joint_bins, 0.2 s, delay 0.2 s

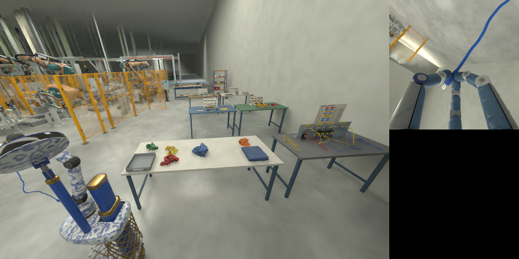R joints -37 -18 -17 64 -20 76 -88, 431 3 658, 84 1 -54, -9 99 -13, 6, tips 0 -15 145, 6 6 144, -5 8 143. Torso joints 507. Base. Camera -941 725 1149, 2 -90 -43, -100 0 -4

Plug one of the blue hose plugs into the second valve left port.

128 128 129 128 128 128 128 0 128 128 128 128 128 128 128 128 128 128 114 128 132
